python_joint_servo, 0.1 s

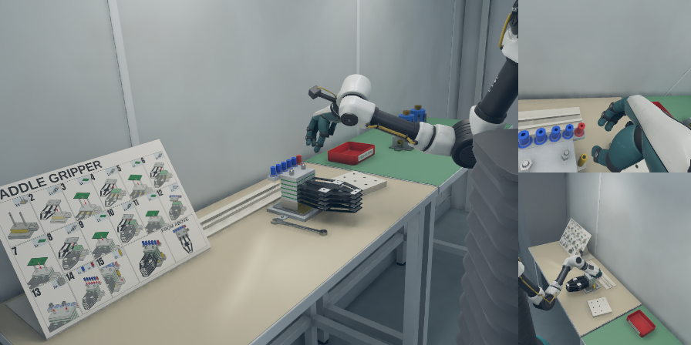R joints 10 22 105 -14 -83 72, 490 -433 1024, 33 -1 -94, 38 -91 14, 31, tips 15 24 124, 24 70 125, 7 70 125, -10 41 66, -22 39 59. Torso joints 463. Base. Camera 383 853 1394, 20 -92 -33, -98 -19 -7
arm.servo_j([0.182, 0.385, 1.824, -0.243, -1.444, 1.259])
arm.gripper.move(0.031)
arm.move_thumb(0.015, 0.024, 0.124)
arm.move_index(0.024, 0.070, 0.125)
arm.move_middle(0.007, 0.070, 0.125)
arm.move_ring(-0.010, 0.041, 0.066)
arm.move_little(-0.022, 0.039, 0.059)
torso.move(0.463)
base.move(0.000, 0.000, 0.000)

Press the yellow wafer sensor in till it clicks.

arm.servo_j([0.169, 0.363, 1.830, -0.280, -1.406, 1.292])
arm.move_ring(-0.010, 0.040, 0.066)
